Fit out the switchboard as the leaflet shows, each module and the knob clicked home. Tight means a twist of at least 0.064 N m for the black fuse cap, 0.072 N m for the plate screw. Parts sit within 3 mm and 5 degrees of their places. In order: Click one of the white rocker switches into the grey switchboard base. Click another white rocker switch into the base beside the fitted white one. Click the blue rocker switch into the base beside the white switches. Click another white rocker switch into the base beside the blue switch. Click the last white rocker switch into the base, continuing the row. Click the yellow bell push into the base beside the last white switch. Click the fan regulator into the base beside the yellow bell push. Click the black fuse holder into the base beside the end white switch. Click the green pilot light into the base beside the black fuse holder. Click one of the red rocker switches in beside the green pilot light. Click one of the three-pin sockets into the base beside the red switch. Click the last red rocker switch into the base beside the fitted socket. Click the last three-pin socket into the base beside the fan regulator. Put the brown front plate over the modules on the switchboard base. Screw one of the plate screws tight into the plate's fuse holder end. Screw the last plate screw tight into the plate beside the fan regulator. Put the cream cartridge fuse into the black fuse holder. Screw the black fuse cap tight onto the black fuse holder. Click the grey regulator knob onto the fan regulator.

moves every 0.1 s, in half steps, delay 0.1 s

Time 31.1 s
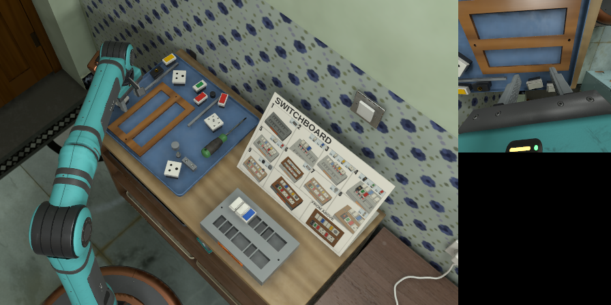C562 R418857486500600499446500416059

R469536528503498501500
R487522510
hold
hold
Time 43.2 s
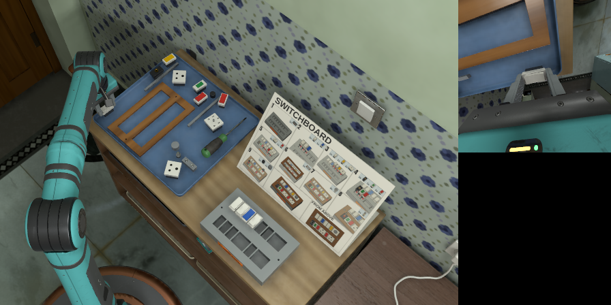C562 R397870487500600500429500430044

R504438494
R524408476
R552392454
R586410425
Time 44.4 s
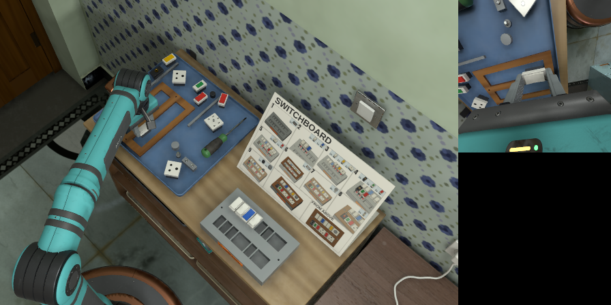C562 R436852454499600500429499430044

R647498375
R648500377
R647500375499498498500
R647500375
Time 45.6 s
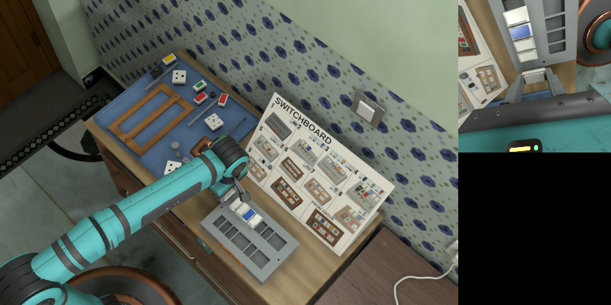C562 R500852399499600501429500429044

R627506393
R601516414
R573522438
R542520463
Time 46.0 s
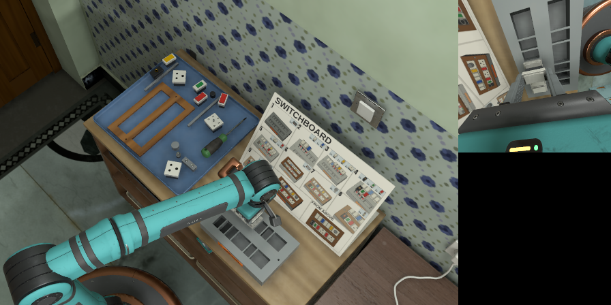C562 R519854383499600500429500429044

hold
R507506492
hold
hold
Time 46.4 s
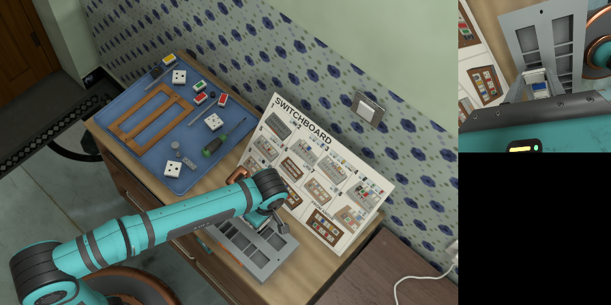C562 R522856380500600500429500429044

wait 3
R496496500
hold
hold
R496512500
R496526500
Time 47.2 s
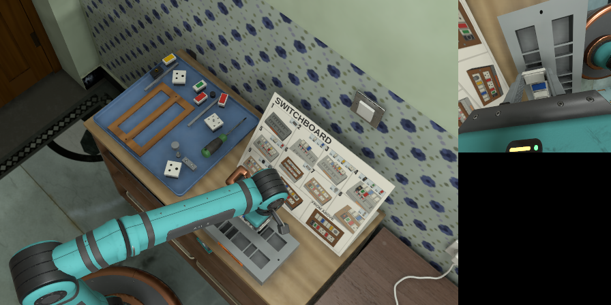C562 R522856380500600500429500429044

R496534500503500501500
R497534499
R497534499
R500536500
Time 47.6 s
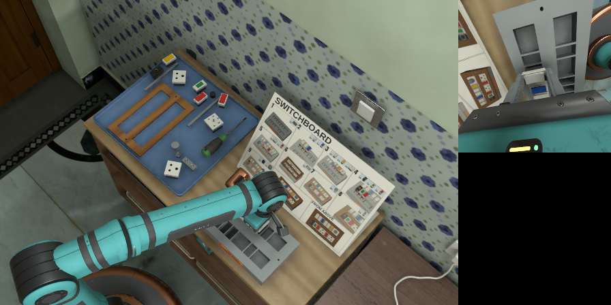C562 R522860380500600500429500429044

R498542501
R497546499
R497540499
R497530499
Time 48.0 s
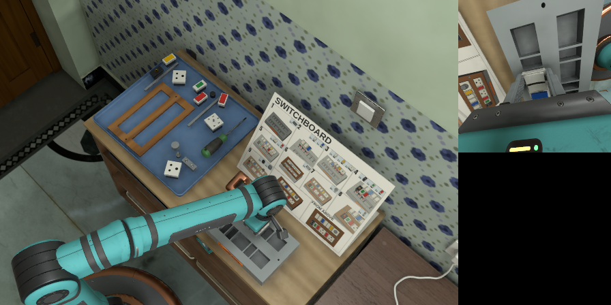C562 R522865380499600501429500429044

R497510499498500501500
R497498499
R497494499
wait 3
R497494499500500500512
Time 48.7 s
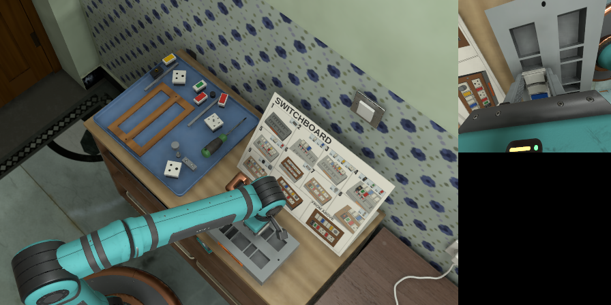C562 R522866380500600501429500429044

hold
hold
hold
R498492501
R494470507
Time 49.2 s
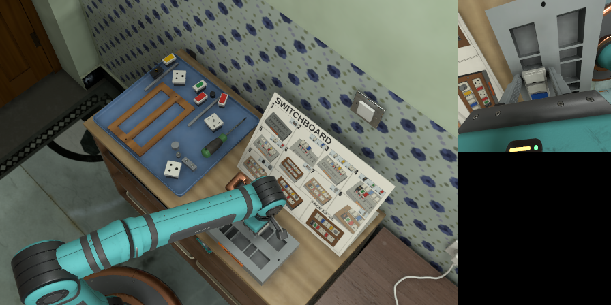C562 R522865380500600501429500429056

R487446519
R467440562
R445450605500502500503
R428470645
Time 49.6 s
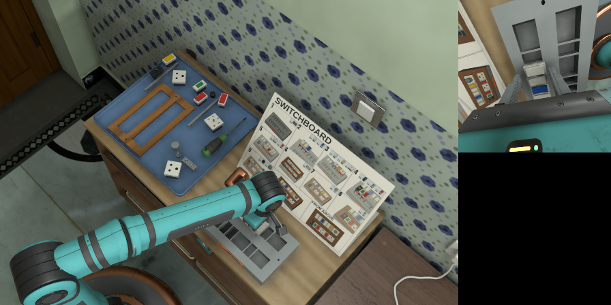C562 R521860383500600501429500429056

R418484666498504501500
R412492673500504500500
R410496676500504500500
R410498676503504501500
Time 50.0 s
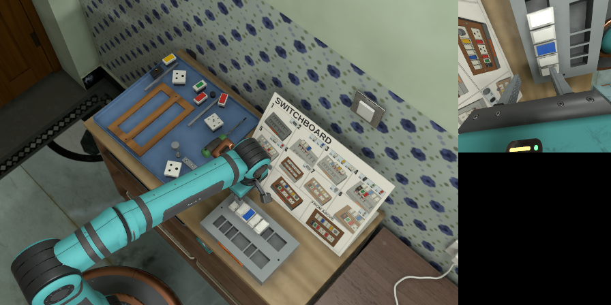C562 R511856405500600500428500430059

R410500678503506501500
R410498678503506501500
R410500678503506501500
R410498678503506501500
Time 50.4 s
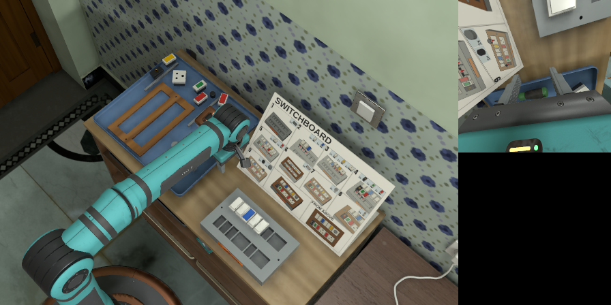C562 R498856431500600500426500432059

R410500678501506502500
R410500678501506502500
R410500678500506500500
R410500676502506499500
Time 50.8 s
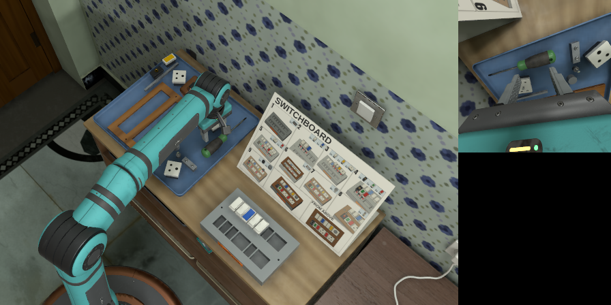C562 R487856454500600500424500434059

R411500675
R411500675503506501500
R412500677
R412500677501506502500
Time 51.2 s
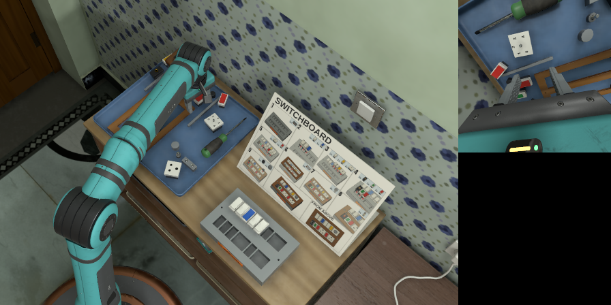C562 R473856484501600500422500437059

R412500677
R412500677500504500500
R413502675502504499500
R418508666503504501500
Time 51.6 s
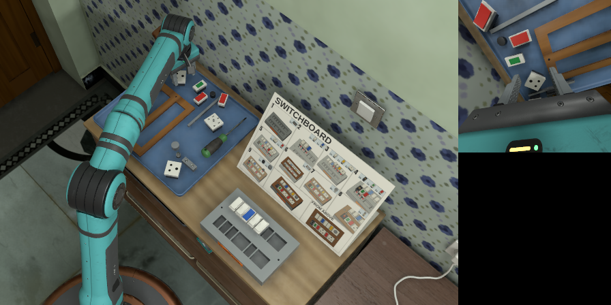C562 R461856511500600499421500439059

R426516649503504501500
R446530611
R465542571
R483536534
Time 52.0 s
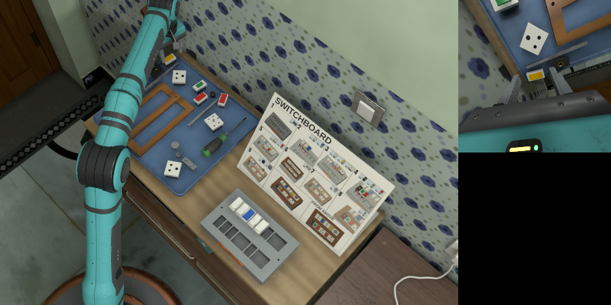C562 R449858535500600500420500441059

hold
hold
hold
R499498498500500500500
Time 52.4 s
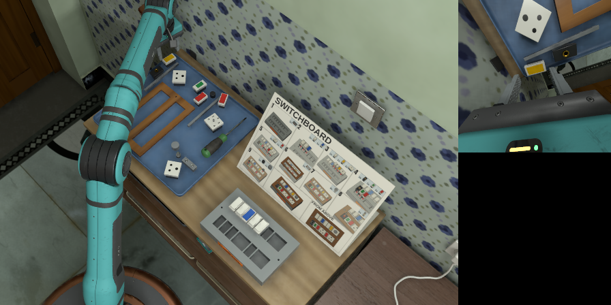C562 R447863539500600500419500441059

hold
R501500497
R499510494500492500500
R499522489500486500500
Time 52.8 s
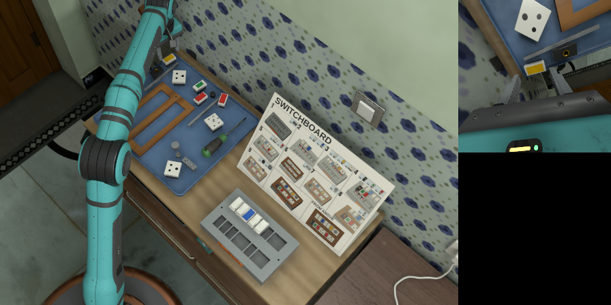C562 R447863539500600500419500441059

R499532489
R498532492
R500528496500496500500
R501518497
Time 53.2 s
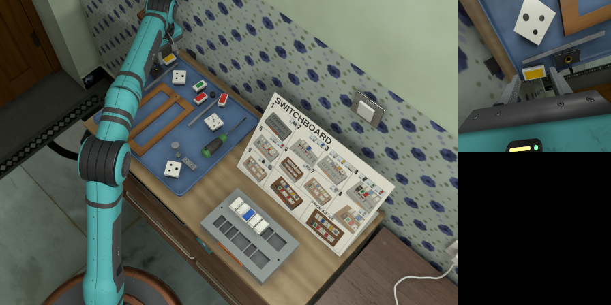C562 R447867538500600500423500436059

R500510496
R500502496500500500460
R500498496500500500460
R499498498500500500460
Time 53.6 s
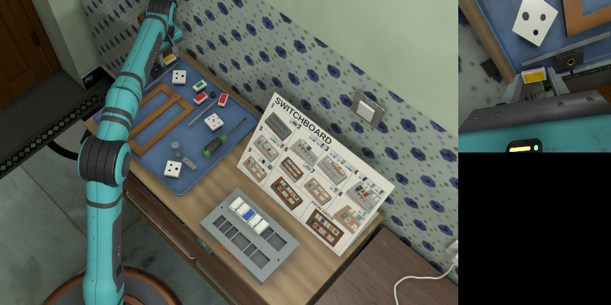C562 R447870538500600500423500436052

R499498498500500500490
R499492498500500500490
R501468497500500500490
R503438492
R516406468
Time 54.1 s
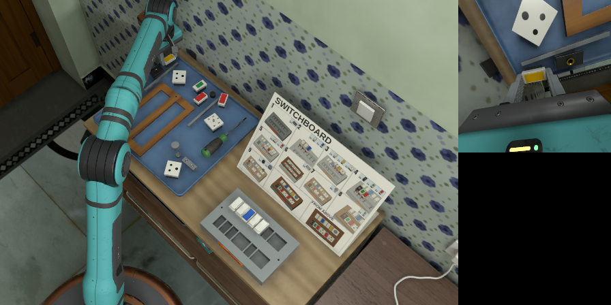C562 R447870538500600499423500436044

R532392437
R552408394
R568436361500498500500
R580468340
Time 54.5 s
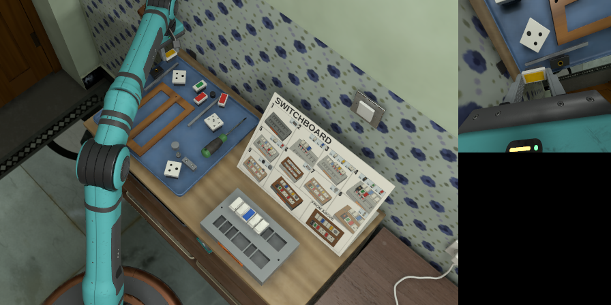C562 R450856532500600500423500436044

R585486331500496500500
R586494328
R586496328
R585496326500498500500
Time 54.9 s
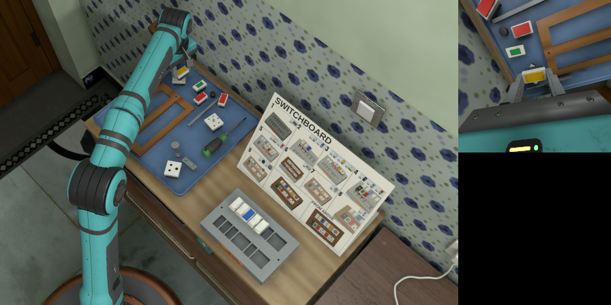C562 R460852511500600500424500435044

R587496325500498500500
R587498325500496500500
R587498325
R585498326
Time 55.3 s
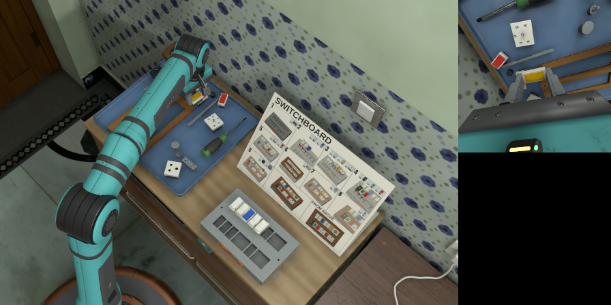C562 R473852485500600500425500434044

R585496326499498498500
R585496326499496498500
R586496328
R588498327
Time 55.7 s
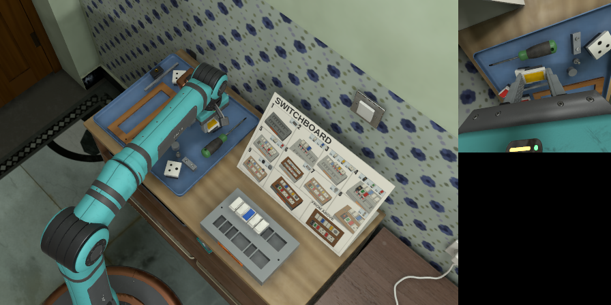C562 R487852456500600501426500432044

R588498327497498499500
R588498327497498499500
R586496328497496499500
R586496328
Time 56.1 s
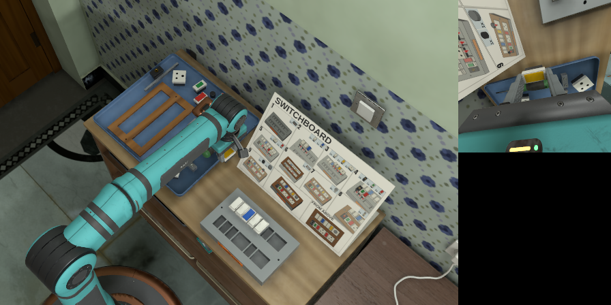C562 R500852431500600501427500431044

R585496326
R587498325499498498500
R586498328
R581502337
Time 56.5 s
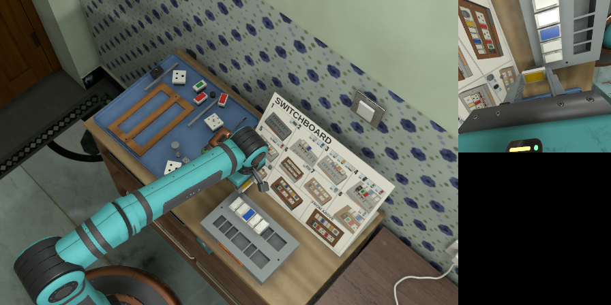C562 R512852405500600501429500430044

R574504351497498499500
R559512380
R543520412
R525518449
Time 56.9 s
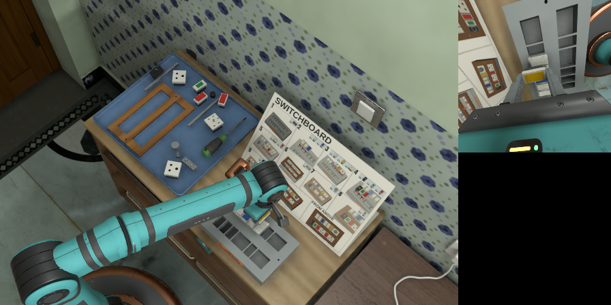C562 R522853384500600501429501429044

hold
hold
hold
R499498498
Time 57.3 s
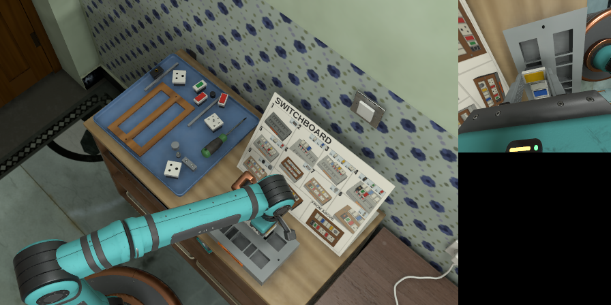C562 R526856376500600500429500429044

hold
R497500499
R498512501
R496526502501500502500
R496532502
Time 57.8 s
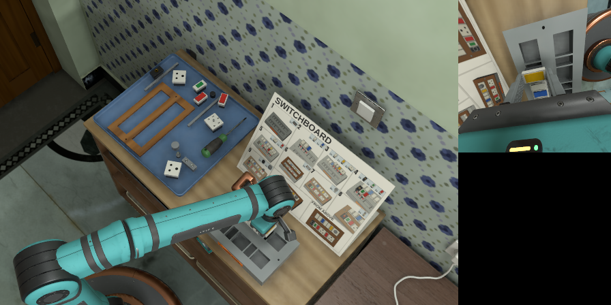C562 R527857376500600500429500429044

R496532502
R497532499
R497536499
R497542499
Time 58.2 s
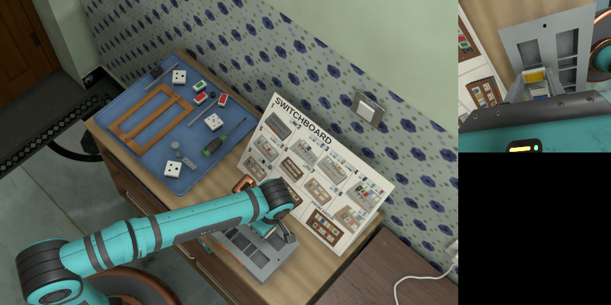C562 R526861376499600500429499429044

R497546499
R497538499
R497530499
R499510498
